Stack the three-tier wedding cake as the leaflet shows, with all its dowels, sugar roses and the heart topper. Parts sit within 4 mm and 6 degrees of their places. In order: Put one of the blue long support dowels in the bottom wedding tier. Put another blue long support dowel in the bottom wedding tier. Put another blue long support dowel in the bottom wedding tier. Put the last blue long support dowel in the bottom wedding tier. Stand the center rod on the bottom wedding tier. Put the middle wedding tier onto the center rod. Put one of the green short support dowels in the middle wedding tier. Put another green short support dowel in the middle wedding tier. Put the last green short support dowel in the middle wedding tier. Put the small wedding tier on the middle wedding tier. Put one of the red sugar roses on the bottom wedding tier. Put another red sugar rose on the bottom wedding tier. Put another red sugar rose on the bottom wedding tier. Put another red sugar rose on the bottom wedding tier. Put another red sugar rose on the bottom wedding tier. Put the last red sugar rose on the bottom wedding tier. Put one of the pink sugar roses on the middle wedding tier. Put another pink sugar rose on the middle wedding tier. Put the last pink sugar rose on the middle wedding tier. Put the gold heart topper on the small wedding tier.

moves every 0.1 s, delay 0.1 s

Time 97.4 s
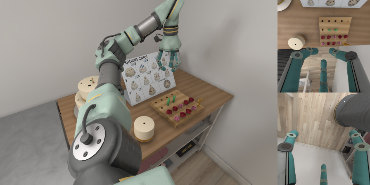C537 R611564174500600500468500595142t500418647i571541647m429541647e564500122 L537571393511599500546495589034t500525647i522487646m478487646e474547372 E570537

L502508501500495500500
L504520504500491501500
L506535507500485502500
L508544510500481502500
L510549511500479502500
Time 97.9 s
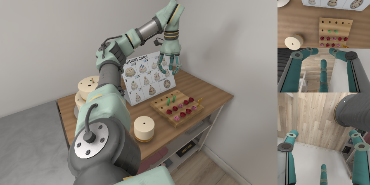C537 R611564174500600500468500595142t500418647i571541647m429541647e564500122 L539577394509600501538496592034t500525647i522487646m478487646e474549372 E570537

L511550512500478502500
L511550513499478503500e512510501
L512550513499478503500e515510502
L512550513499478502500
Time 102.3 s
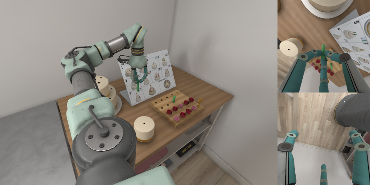C537 R612564174500600500468500595142t500418647i571541647m429541647e564500122 L497595404500600501458500591008t500511646i511493646m489494646e442554362 E570537

L437477496500496501500e464479473
L436478497500496501500e467480473
L436479498500497500500e470483473
L434481500500497500500e474484475
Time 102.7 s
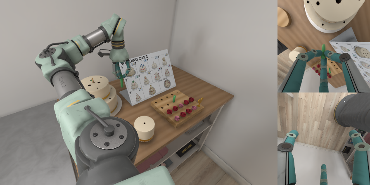C537 R612563174500600500468500595142t500418647i571541647m429541647e564500122 L475586403500600501454500589008t500511646i511493646m489494646e429547353 E570537

L434484502500496500500e477485475
L434487504500496500500e482486479
L435491505500496500500e486487482
L440496506500497501500e491491488
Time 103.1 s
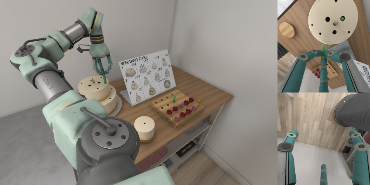C537 R612564174500600500468500595142t500418647i571541647m429541647e565500122 L450581405501600500450500586008t500511646i511493646m489494646e419541343 E570537

L448502507500497501500
L465509506
L479513503
L491511501
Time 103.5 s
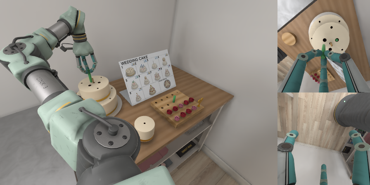C537 R612564174500600500468500595142t500418647i571541647m429541647e565500122 L433583408500600500447500585008t500511646i511493646m489494646e418541342 E570537

hold
L499500499501499500500
hold
hold
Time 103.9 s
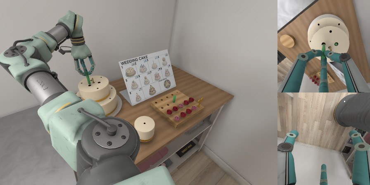C537 R612564174500600500468500595142t500418647i571541647m429541647e565500122 L432585408500600500446500584008t500511646i511493646m489494646e417542341 E570537

L499502498500500500500
L499506498
L499511498
L500514499
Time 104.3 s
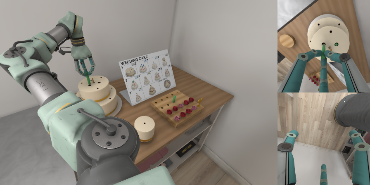C537 R612564174500600500468500595142t500418647i571541647m429541647e565500122 L432587408500600500446500584008t500511646i511493646m489494646e417544341 E570537

L500521499
L500528499i485510490
L499533498e496524499
L499531498e497525499
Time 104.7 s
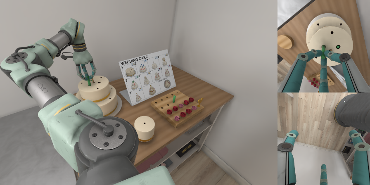C537 R612564174500600500468500595142t500418647i571541647m429541647e565500122 L432595408500600500446500584008t500511646i511494646m489494646e415550341 E570537

L499520499
L500509499
hold
hold
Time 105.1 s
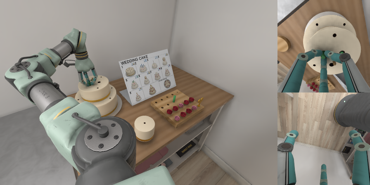C537 R612563174500600500468500595142t500418647i571541647m429541647e565500122 L432602408500600500446500584008t500511646i511494646m489494646e415554340 E570537

hold
Lt500491496i488507493m511506494
L499497499t500497499i496502498m504502498
Lt500501500i501500500m499500500
